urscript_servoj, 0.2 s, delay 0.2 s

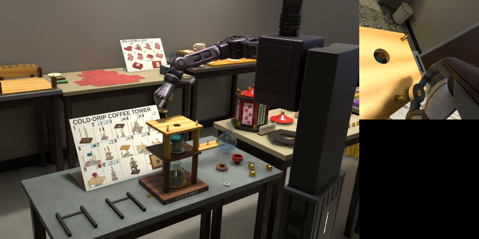R joints 87 17 -104 80 114 -43 -58, 503 86 314, 17 4 -98, -26 97 -1, 13, tips 14 21 91, 15 56 92, 5 38 53, -9 36 47, -18 35 43. Torso joints 793. Base. Camera -463 1128 777, 61 -72 -33, -76 -65 3
servoj([1.5176, 0.2922, -1.8157, 1.4046, 1.9928, -0.7517, -1.0046])
rq_move(215)
set_thumb([0.014, 0.021, 0.091])
set_index([0.015, 0.056, 0.092])
set_middle([0.005, 0.038, 0.053])
set_ring([-0.009, 0.036, 0.047])
set_little([-0.018, 0.035, 0.043])
set_torso([0.793])
set_base([0.000, 0.000, 0.0000])

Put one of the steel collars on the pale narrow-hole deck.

servoj([1.5156, 0.3187, -1.8209, 1.4380, 1.9807, -0.7422, -0.9981])
rq_move(255)
set_thumb([0.014, 0.026, 0.088])
set_index([0.016, 0.047, 0.088])
set_middle([0.005, 0.037, 0.053])
set_little([-0.017, 0.034, 0.044])
